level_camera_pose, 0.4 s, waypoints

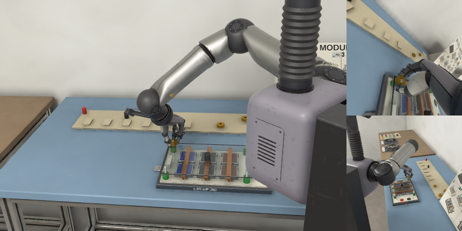R -32 638 1098, 2 100 2, 62 -3 78, 19, tips 11 21 104, 20 52 105, 5 54 105, -9 35 48. Base. Camera 694, -2 45 89, 100 5 0
R492660525502600502562497578019t500500500i500500500m500500500r500500500 B500500500

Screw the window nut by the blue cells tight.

R492660524503600499597497478004t503521492i498491497m499491497r500501499
